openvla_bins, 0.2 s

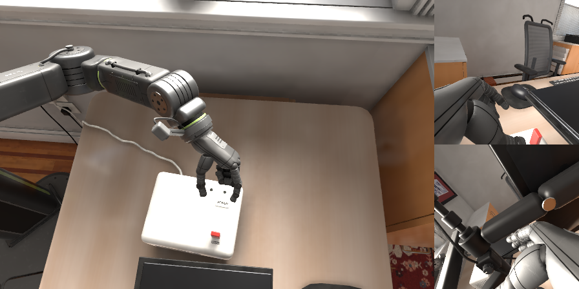R -479 342 270, 42 -70 58, 88 48 -6, 81, tips 13 -10 103, 18 89 104, 3 90 105, -11 90 102, -24 88 86. L 3 92 578, -7 94 34, -98 -13 17, 29, tips 12 -11 104, 13 -68 106, 5 -36 62, -8 -34 55, -18 -33 50. Camera 781, -3 -38 -93

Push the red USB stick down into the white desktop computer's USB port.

done
